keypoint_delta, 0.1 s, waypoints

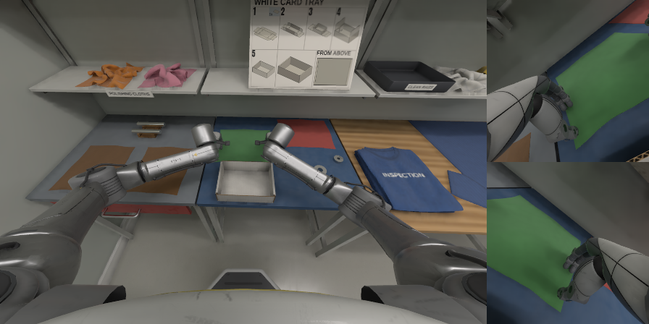R 128 600 572, 1 100 3, 3 -3 100, 40, tips 14 21 135, 25 78 136, 6 77 135, -12 78 131. L -126 601 574, 1 100 3, -4 3 -100, 41, tips 14 -20 134, 25 -77 135, 7 -77 135, -11 -79 131. Base. Head 0 50. Camera 630, 0 77 64, 100 0 0

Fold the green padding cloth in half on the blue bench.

R507496561500500504500501495t501503500 L504496565501501505500500496t500497500i500501500r500500500 B500500500 E505499
